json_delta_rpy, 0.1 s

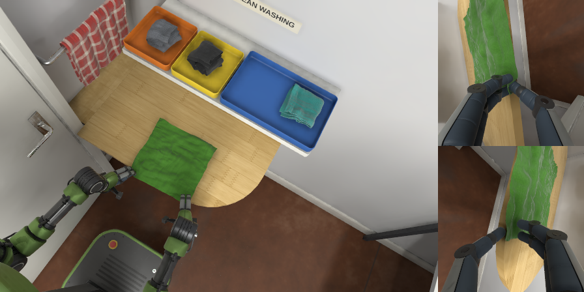R 461 -128 17, 68 39 -62, 53 31 79, 19, tips 0 -18 145, 12 18 147, -12 18 147. L 443 128 12, 74 -28 -61, -58 21 -79, 0, tips 0 4 146, 12 -5 147, -12 -5 148. Base. Camera 246 -245 1284, 37 9 -93, 50 -86 11

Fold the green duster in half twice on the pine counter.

{"right": {"position": {"x": -0.8, "y": -0.8, "z": -1.2}, "grip": 0.08, "thumb": {"thumb_x": 0.0, "thumb_y": 1.5, "thumb_z": 0.0}, "index": {"index_x": 0.0, "index_y": -1.3, "index_z": -0.2}, "middle": {"middle_x": 0.0, "middle_y": -1.3, "middle_z": -0.2}}}
